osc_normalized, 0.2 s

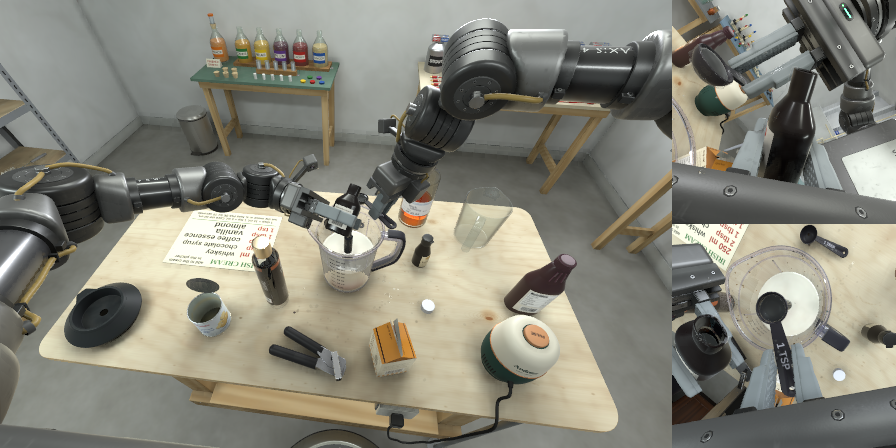R 528 -43 287, 7 28 -96, 71 -69 -15, 17. L 483 10 297, -40 -92 0, -55 24 80, 34. Base. Head 5 49. Camera 128 8 693, 66 6 -75, 9 -100 0

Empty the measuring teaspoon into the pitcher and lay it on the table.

[0.003, -0.003, -0.005, 0.209, 0.220, -0.001, 0.75, 0.036, 0.053, 0.090, -0.056, -0.227, 0.092, 0.53, 0.000, 0.000, 0.000, 0.000, 0.000]
